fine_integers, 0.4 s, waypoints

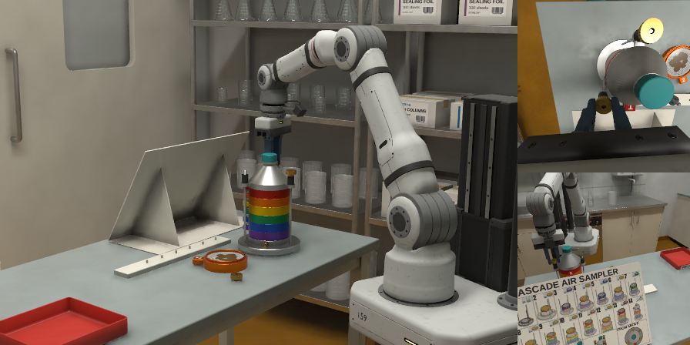R 56 -587 218, 0 0 -100, 90 44 0, 24. Base. Camera 1144 1181 621, -50 -84 -20, -86 51 0
5649,-58668,21815,16641,26597,2,2416,0,0,0

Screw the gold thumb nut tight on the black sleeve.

5721,-58725,21805,19335,24705,36,3917,-4,-3,-2
